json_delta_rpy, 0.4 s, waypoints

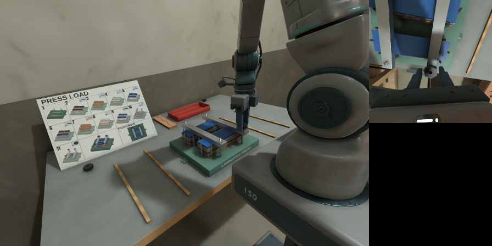R -47 -276 117, 0 0 -100, -95 -31 0, 43. Base. Camera 416 104 404, -45 -79 -42, -84 53 -10

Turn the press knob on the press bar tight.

{"arm": {"position": {"x": -0.8, "y": 0.5, "z": 0.2}, "rotation": {"roll": -0.2, "pitch": -0.4, "yaw": 50.5}}}
